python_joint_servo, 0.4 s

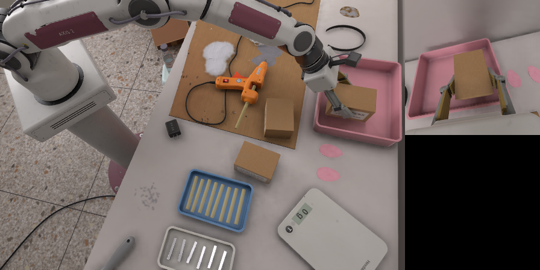R joints 35 72 48 146 -20 -136, 708 -552 82, 43 -54 -72, -78 -63 0, 77. Camera 213 -685 721, 13 41 -90, 83 -54 -13
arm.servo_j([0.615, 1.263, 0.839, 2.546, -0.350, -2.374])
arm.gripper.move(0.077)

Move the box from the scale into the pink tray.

arm.servo_j([0.612, 1.338, 0.798, 2.498, -0.320, -2.326])
arm.gripper.move(0.072)
